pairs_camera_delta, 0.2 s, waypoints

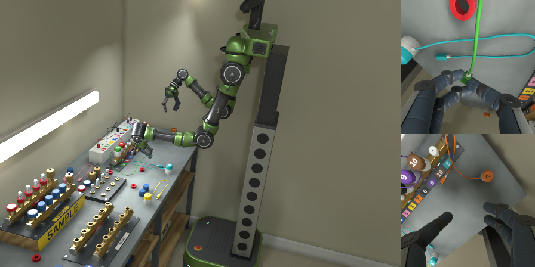R -194 -156 2458, -11 90 42, 80 -17 57, 49, tips 0 -34 145, 12 32 147, -12 33 147. L -301 121 2196, 36 62 70, -83 -13 55, 0, tips 0 6 142, 12 -14 147, -12 3 141. Base. Camera 1119, 10 -90 -41

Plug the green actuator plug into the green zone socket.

R: position x=+0 y=+0 z=+0 grip=+1 thumb thumb_x=+0 thumb_y=+0 thumb_z=+0 index index_x=+0 index_y=+0 index_z=+0 middle middle_x=+0 middle_y=+0 middle_z=+0 | L: position x=-23 y=-35 z=-62 rotation rx=-4.7 ry=-0.5 rz=+10.8 grip=+1 thumb thumb_x=+0 thumb_y=-15 thumb_z=-7 index index_x=+0 index_y=+25 index_z=-13 middle middle_x=+0 middle_y=+5 middle_z=-3 | base forward=+0 left=+0 turn_left=+0.0
